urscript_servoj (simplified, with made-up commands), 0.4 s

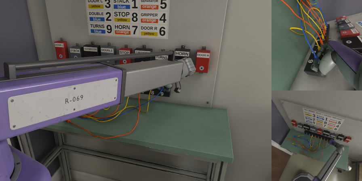R joints 8 80 303 53 -72 -135, 890 32 895, 55 17 -82, -21 98 6, 0, tips 20 36 104, 20 58 103, 7 33 70, -8 29 64, -17 31 56. Torso joints 692. Base. Camera -33 -403 1367, 76 49 -42, 54 -84 -1
servoj([0.1403, 1.4045, 0.303, 0.9211, -1.2584, -2.3522])
rq_move(255)
set_thumb([0.020, 0.036, 0.104])
set_index([0.020, 0.058, 0.103])
set_middle([0.007, 0.033, 0.070])
set_ring([-0.008, 0.029, 0.064])
set_little([-0.017, 0.031, 0.056])
set_torso([0.692])
set_base([0.000, 0.000, 0.0000])

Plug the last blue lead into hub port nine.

servoj([0.1326, 1.4056, 0.314, 0.9210, -1.2527, -2.3482])
set_thumb([0.021, 0.057, 0.089])
set_index([0.022, 0.043, 0.092])
set_ring([-0.008, 0.029, 0.063])
set_little([-0.016, 0.031, 0.058])
set_base([0.000, 0.000, 0.0002])
